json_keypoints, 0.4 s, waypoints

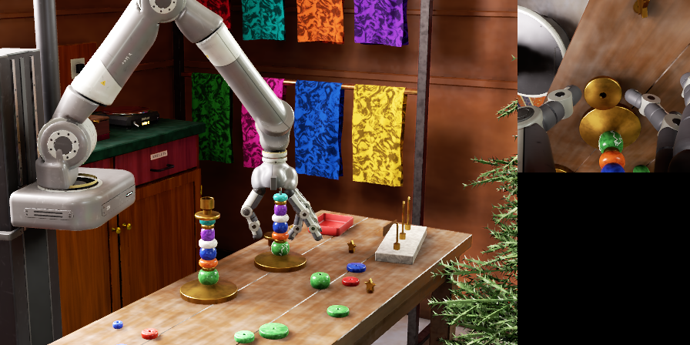R 501 206 50, 0 0 -100, 99 17 0, 60, tips 0 -43 176, 30 106 171, 0 40 178, -30 106 171. Camera 934 -1740 669, -23 95 -23, 97 24 0
{"arm": {"points": [500.7, 205.5, 170.4, 461.8, 198.7, 50.3, 540.2, 212.4, 50.5], "thumb": [0.0, -42.8, 175.7], "index": [30.3, 105.5, 170.9], "middle": [0.0, 40.0, 178.1], "ring": [-30.3, 106.4, 170.9]}}

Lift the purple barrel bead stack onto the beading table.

{"arm": {"points": [505.8, 193.0, 224.7, 470.9, 186.7, 104.8, 539.9, 199.3, 104.5], "thumb": [0.0, -37.8, 175.7], "index": [30.3, 124.5, 156.9], "middle": [0.0, 35.0, 178.1], "ring": [-30.3, 124.4, 156.9]}}
